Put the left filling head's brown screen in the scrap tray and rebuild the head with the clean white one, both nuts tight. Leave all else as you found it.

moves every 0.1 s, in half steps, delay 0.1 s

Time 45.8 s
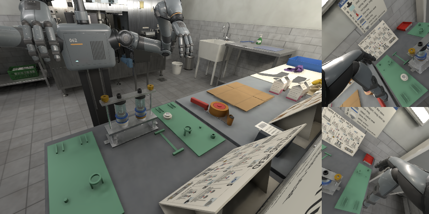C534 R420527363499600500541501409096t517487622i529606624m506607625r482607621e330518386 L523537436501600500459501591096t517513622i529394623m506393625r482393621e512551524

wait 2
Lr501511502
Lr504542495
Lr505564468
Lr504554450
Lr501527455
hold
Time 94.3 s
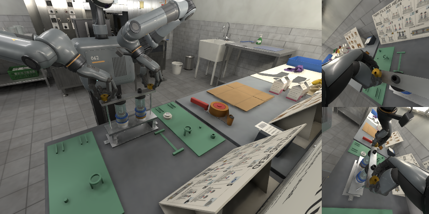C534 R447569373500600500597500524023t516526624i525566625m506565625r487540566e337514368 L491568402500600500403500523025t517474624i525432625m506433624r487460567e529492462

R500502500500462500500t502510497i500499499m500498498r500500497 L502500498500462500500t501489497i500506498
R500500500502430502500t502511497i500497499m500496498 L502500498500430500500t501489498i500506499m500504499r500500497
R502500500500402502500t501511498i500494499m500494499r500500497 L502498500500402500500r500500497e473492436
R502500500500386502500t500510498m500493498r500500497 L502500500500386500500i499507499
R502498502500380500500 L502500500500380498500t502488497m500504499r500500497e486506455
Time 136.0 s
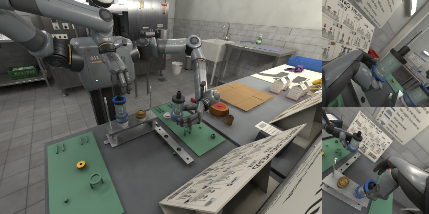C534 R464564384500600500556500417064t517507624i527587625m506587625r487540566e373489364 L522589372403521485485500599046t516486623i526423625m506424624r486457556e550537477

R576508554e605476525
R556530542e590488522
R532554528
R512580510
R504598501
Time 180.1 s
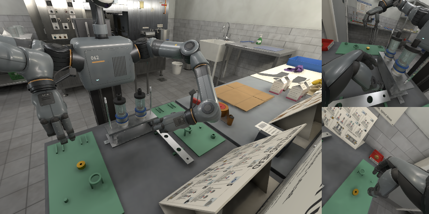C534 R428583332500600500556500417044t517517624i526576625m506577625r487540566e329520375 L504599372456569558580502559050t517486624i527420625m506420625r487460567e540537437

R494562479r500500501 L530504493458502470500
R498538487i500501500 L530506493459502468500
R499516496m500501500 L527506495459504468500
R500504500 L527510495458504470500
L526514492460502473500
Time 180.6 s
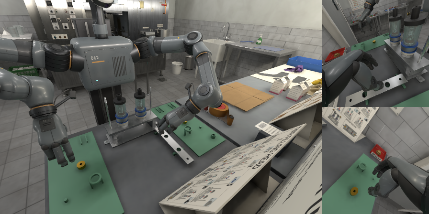C534 R426598327500600500556500417041t517518624i526576625m506576625r487540567e331522371 L512602368481595526583501556050t517486624i527420625m506420625r487460567e544528448

L523522494466502476500e508490538
L517540497479502482500
L508552499490500490500
L502550500496500497500
L500534500
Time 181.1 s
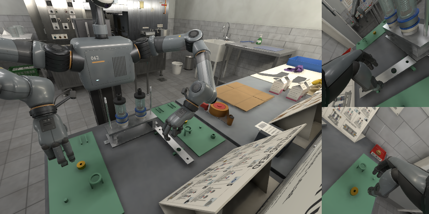C534 R426598327500600500556500417042t517518624i526576625m506576625r487540567e331522371 L518611366500600501584499555050t517486624i527420625m506420625r487460567e546528455

L500516500
hold
hold
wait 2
R500500500
hold
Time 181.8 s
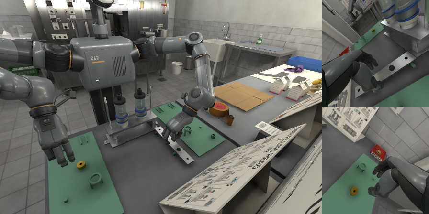C534 R426598327500600500556500417042t517518624i526576625m506576625r487540567e331522371 L518615366500600500584500555050t517486624i527420625m506420625r487460567e547531455

R500500500
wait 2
L500510500
R500500500 L500520500
L498528498
L498530498t500498500i500503500m500503500
L500526500t500495500i500505500m500505500
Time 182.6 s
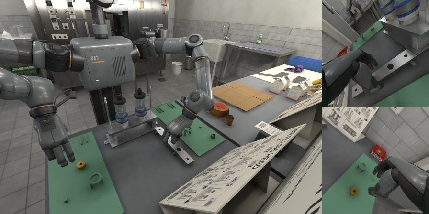C534 R426598327500600500556500417042t517518624i526576625m506576625r487540567e331522371 L518620366500600500584500555050t517486624i527420625m506420625r487460567e547533453

L500520500m500505500
L500512502t500495500i499505500m500505500
Lt500495500i499506500m500505500
Li499506500m500505500
Lt500495500i499506500m500501500
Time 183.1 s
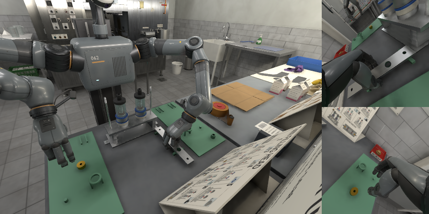C534 R426598327500600500556500417042t517518624i526576625m506576625r487540567e331522371 L518623366500600500584500555036t517480624i526427625m506427625r487460567e547535453

Lt500495500i500501500
R502500500 Lt500495499i500504499m500503499r500500499
Lt501487497i499508498m500508498r500500497
Lt502480494i499513497m500512496
Lt502478494i499513497m500512496r500500497
Lt502478494i499514497m500512496r500500497
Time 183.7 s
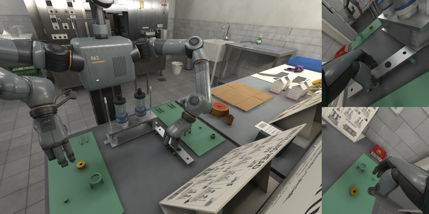C534 R426598326500600500556500417042t517518624i526576625m506576625r487540567e331522371 L518623366500600500584500555031t517477624i526429625m506429625r487460564e547535453

Lr500500497
Lr500500497
Lr500500497
hold
Lr500499497
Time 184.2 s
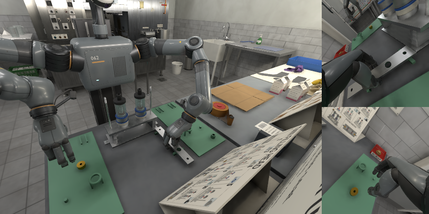C534 R426598326500600500556500417042t517518624i526576625m506576625r487540567e331522371 L518623366500600500584500555030t517477624i526430625m506430624r487460560e547536453

hold
L500498500
L500488500
L500476500r500499499
L500456498
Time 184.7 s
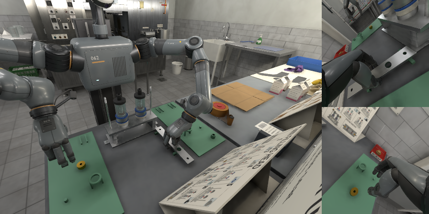C534 R427598326500600500556500417042t517518624i526576625m506576625r487540567e331522371 L518623366500600501584500555030t517477624i526430625m506430624r487459557e547535453

L498438500
L498410500
L498392500500502500500
L500384500500508500500
L500384502500518500500
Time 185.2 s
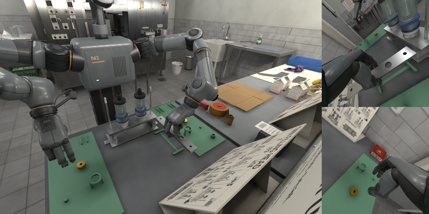C534 R427598326500600500556500417042t517518624i526576625m506576625r487540567e331522371 L518602366500600500584500554030t517477624i526430625m506430624r487458557e546526457

L500380500500526500500
L498380500500530500500e486464487
L492386501500534500500e483464481
L483390505500538500500e482468477
L471410513502542500500e484476475
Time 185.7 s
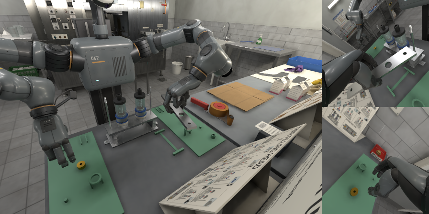C534 R427598326500600500556500417042t517518624i526576625m506576625r487540567e331522371 L517572366500600500595500530030t517477624i526430625m506430624r487458557e543516456

L458430519502546500500e484478477
L447454525500546500500e485480479
L438468528500546500500
L433482533502546500500
L429488534502546500500
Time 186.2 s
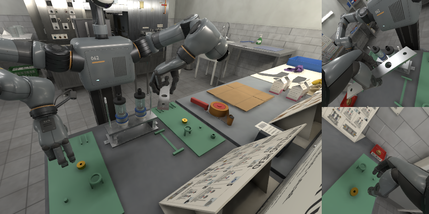C534 R427598326500600500556500417042t517518624i526576625m506576625r487540567e331522371 L505558372500600500599500488030t517477624i526430625m506430624r487458557e539511451

L429492534500546500500
L429492534500546502500
L429492534502546502500
L429492534502546500500
L429492534500546500500e477484470
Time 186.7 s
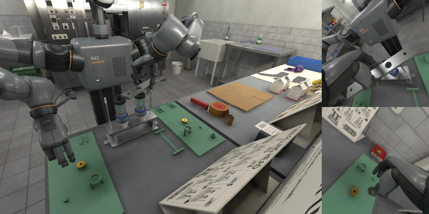C534 R427598326500600500556500417042t517518624i526576625m506576625r487540567e331522371 L486557382500600500585500447030t517477624i526430625m506430624r487458557e536509446

L429492532500546500500e475484469
L434492531500544500500e475488467
L442494528500538500500e477490472
L462502520500524502500t503477493r500499500
L480510511500512502500
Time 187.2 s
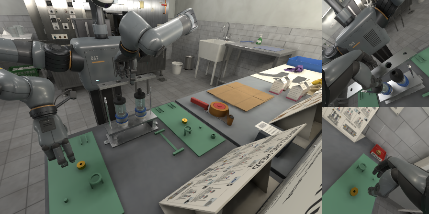C534 R426598326500600500556500417042t517518624i526576625m506576625r487540567e331522371 L469556390501600500558500419030t516477624i526430625m506430625r487458557e530506437

L493512503
L500510502
hold
L500498502
hold
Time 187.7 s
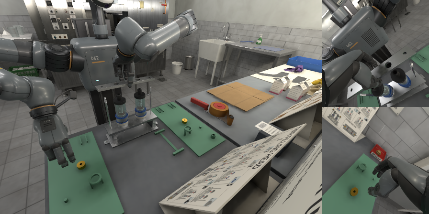C534 R427598326500600500556500417042t517518624i526576625m506576625r487540567e331522371 L467560390500600500556500417030t517477624i526430625m506430625r486457557e529507436

L500496500
hold
hold
hold
hold
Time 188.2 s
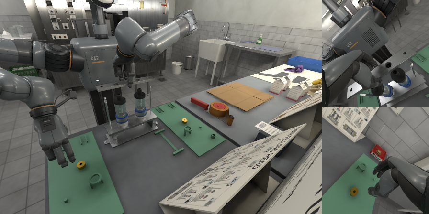C534 R427598326500600500556500417042t517518624i526576625m506576625r487540567e331522371 L467560390500600500556500417030t517477624i526430625m506430625r486457557e529507436

hold
hold
L503504496502500498500
L506514491502502498500
L508522489502502498500
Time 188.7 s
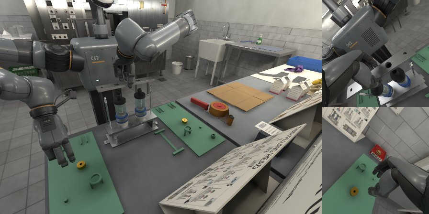C534 R426598327500600500556500417042t517518624i526576625m506576625r487540567e331522371 L468561390500600501556500417030t517477624i526430625m506430625r486457557e529507435

L508522491
L505518495500500498500
L502514498
L502508502
L502500502
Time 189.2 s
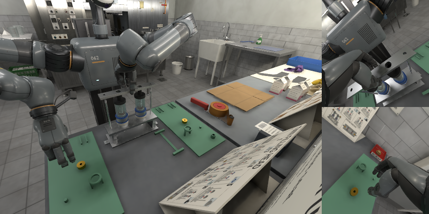C534 R427598326500600500556500417042t517518624i526576625m506576625r487540567e331522371 L469567388501600502555501417030t517477624i526430625m506430625r486457557e529510433

L502496502
L499496504
L497498506
L495498503
L496498501
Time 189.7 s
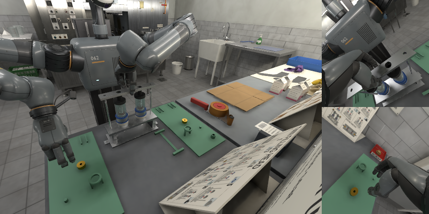C534 R426598326500600500556500417042t517518624i526576625m506576625r487540567e331522371 L469567388502600501555500417030t517477624i526430625m506430624r486457557e529510433

L496498497
L499498496
L503498496
hold
L504496501
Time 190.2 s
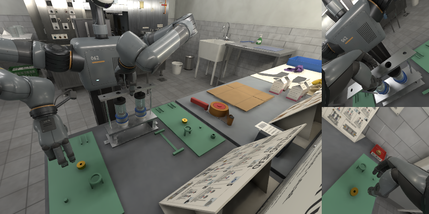C534 R427598326500600500556500417042t517518624i526576625m506576625r487540567e331522371 L469568388502600502555500416030t517477624i526430625m506430625r486457557e529510432

L504498503
hold
L500498502
L498498502
hold
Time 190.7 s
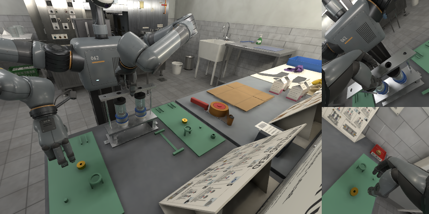C534 R427598326500600500556500417042t517518624i526576625m506576625r487540567e331522371 L469568388502600501555500416030t517477623i526430625m506430625r486457557e529511433

L498496502
hold
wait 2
L500500502
L500508502
L500514502
